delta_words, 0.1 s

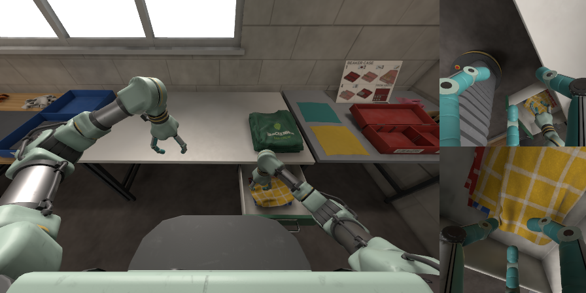R 211 741 365, 5 100 1, 0 1 -100, 47, tips 0 -31 147, 27 16 147, -28 16 147. L -183 437 383, 3 100 9, 0 -9 100, 73, tips 0 45 147, 39 -22 147, -39 -22 147. Base. Head 0 49. Camera 1507, 0 75 66, 100 0 0

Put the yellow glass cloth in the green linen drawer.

R left 1 down 31 away 5 tipnear 1 tipright 1 open 1t500500500i501501500m501500500 L right 0 open 1t500501500i500500500m500500500
